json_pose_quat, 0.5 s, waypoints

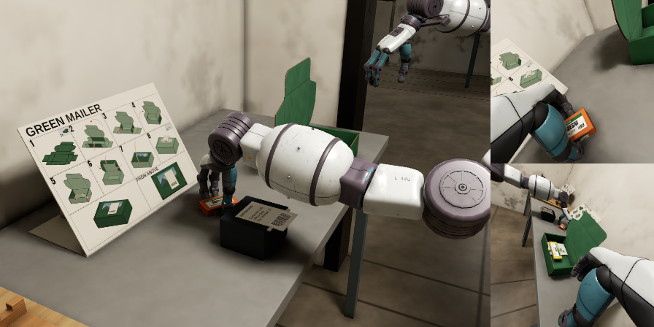R 608 -259 224, 2 -1 -100, 71 71 0, 80, tips 21 8 153, 29 109 155, 6 108 154. L 927 342 22, 3 -1 -100, -77 64 -3, 58, tips 21 -18 153, 29 -97 155, 6 -97 155. Base. Camera 478 1266 596, 34 -84 -42, -93 -38 0
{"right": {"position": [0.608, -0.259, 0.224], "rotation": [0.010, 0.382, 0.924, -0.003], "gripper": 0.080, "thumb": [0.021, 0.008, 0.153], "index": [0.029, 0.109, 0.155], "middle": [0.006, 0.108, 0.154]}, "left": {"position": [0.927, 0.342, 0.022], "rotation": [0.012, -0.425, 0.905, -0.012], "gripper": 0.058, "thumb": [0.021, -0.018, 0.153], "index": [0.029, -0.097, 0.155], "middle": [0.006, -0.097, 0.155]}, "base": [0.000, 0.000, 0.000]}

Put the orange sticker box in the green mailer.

{"right": {"position": [0.609, -0.260, 0.225], "gripper": 0.081, "thumb": [0.021, 0.009, 0.153], "middle": [0.006, 0.109, 0.154]}, "left": {"position": [0.927, 0.342, 0.021], "rotation": [0.013, -0.425, 0.905, -0.014], "gripper": 0.036, "thumb": [0.022, -0.033, 0.152], "index": [0.029, -0.085, 0.153], "middle": [0.005, -0.088, 0.154]}, "base": [0.001, 0.000, 0.000]}
